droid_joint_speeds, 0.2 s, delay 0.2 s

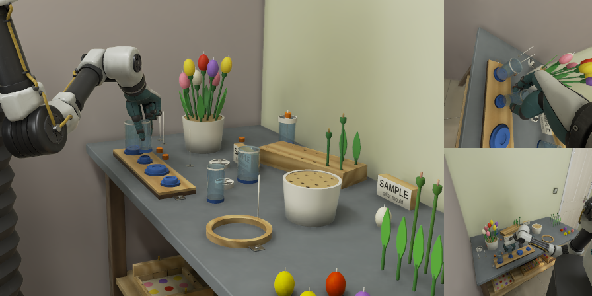R joints -1 14 114 11 -75 -12, 438 -295 93, 5 -18 -98, 97 25 0, 24, tips 15 27 124, 24 65 125, 6 67 125, -10 44 56, -22 42 51. Torso joints 443. Base. Camera -975 -1005 523, 90 32 -29, 34 -94 1

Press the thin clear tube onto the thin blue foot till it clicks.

[-0.04, -0.02, -0.09, 0.02, 0.13, -0.02, 0.91, 0.000, 0.000, 0.000, 0.000, 0.000, 0.000, 0.000, 0.000, 0.000, 0.000, 0.000, 0.000, 0.000, 0.000, 0.000, 0.000, 0.000, 0.000, 0.00]
